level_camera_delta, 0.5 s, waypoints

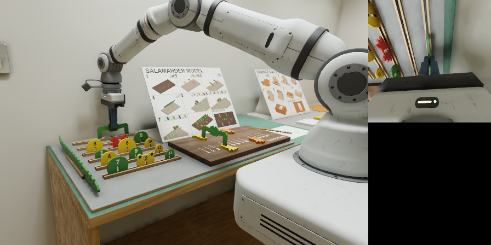R -259 230 875, 0 100 -1, -61 1 80, 5. Base. Camera 293, 1 24 97, 100 -2 0

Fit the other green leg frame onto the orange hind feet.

R500460500500500500496 B500500500
